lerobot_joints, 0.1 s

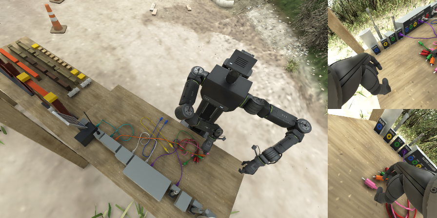R joints 86 -10 -120 105 43 -81 128, 364 132 40, 0 4 -100, 100 5 0, 14, tips 14 21 91, 14 58 92, 5 36 62, -8 34 55, -18 33 50. L joints 109 106 -116 130 79 -47 26, 389 351 171, -2 -26 -97, -100 8 0, 15, tips 14 -20 90, 14 -59 91, 5 -37 62, -8 -34 55, -18 -33 50. Torso joints 751. Base. Camera 892 -19 1182, -48 -23 -85, -56 82 9
{"right_j1.pos": 86.0, "right_j2.pos": -10.0, "right_j3.pos": -120.2, "right_j4.pos": 104.9, "right_j5.pos": 43.2, "right_j6.pos": -81.0, "right_j7.pos": 127.8, "right_grip.pos": 17, "right_thumb_x.pos": 13.7, "right_thumb_y.pos": 20.9, "right_thumb_z.pos": 90.9, "right_index_x.pos": 14.1, "right_index_y.pos": 58.0, "right_index_z.pos": 91.6, "right_middle_x.pos": 5.0, "right_middle_y.pos": 36.3, "right_middle_z.pos": 61.8, "right_ring_x.pos": -8.2, "right_ring_y.pos": 33.7, "right_ring_z.pos": 55.2, "right_little_x.pos": -17.9, "right_little_y.pos": 33.1, "right_little_z.pos": 49.8, "left_j1.pos": 108.6, "left_j2.pos": 105.5, "left_j3.pos": -116.2, "left_j4.pos": 129.5, "left_j5.pos": 79.3, "left_j6.pos": -47.2, "left_j7.pos": 26.3, "left_grip.pos": 19, "left_thumb_x.pos": 14.2, "left_thumb_y.pos": -19.8, "left_thumb_z.pos": 90.5, "left_index_x.pos": 14.3, "left_index_y.pos": -59.1, "left_index_z.pos": 91.3, "left_middle_x.pos": 5.4, "left_middle_y.pos": -36.7, "left_middle_z.pos": 62.1, "left_ring_x.pos": -8.1, "left_ring_y.pos": -33.7, "left_ring_z.pos": 55.1, "left_little_x.pos": -17.9, "left_little_y.pos": -32.7, "left_little_z.pos": 50.1, "t1.pos": 751.0, "forward.pos": 0.0, "left.pos": 0.0, "turn_left.pos": 0.0}

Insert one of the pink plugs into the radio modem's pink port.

{"right_j1.pos": 83.6, "right_j2.pos": -13.5, "right_j3.pos": -123.3, "right_j4.pos": 99.8, "right_j5.pos": 43.8, "right_j6.pos": -80.3, "right_j7.pos": 126.9, "right_grip.pos": 17, "right_thumb_x.pos": 13.6, "right_thumb_y.pos": 21.0, "right_thumb_z.pos": 90.9, "right_index_x.pos": 14.1, "right_index_y.pos": 57.9, "right_index_z.pos": 91.7, "right_middle_x.pos": 5.0, "right_middle_y.pos": 36.3, "right_middle_z.pos": 61.9, "right_ring_x.pos": -8.2, "right_ring_y.pos": 33.7, "right_ring_z.pos": 55.3, "right_little_x.pos": -17.4, "right_little_y.pos": 33.1, "right_little_z.pos": 49.2, "left_j1.pos": 108.7, "left_j2.pos": 105.4, "left_j3.pos": -116.1, "left_j4.pos": 129.7, "left_j5.pos": 79.2, "left_j6.pos": -47.4, "left_j7.pos": 26.6, "left_grip.pos": 19, "left_thumb_x.pos": 14.3, "left_thumb_y.pos": -19.6, "left_thumb_z.pos": 90.7, "left_index_x.pos": 14.3, "left_index_y.pos": -59.0, "left_index_z.pos": 91.6, "left_middle_x.pos": 5.4, "left_middle_y.pos": -36.8, "left_middle_z.pos": 61.9, "left_ring_x.pos": -8.1, "left_ring_y.pos": -33.7, "left_ring_z.pos": 54.9, "left_little_x.pos": -17.8, "left_little_y.pos": -32.7, "left_little_z.pos": 50.1, "t1.pos": 750.5, "forward.pos": 0.3, "left.pos": 0.1, "turn_left.pos": 0.0}
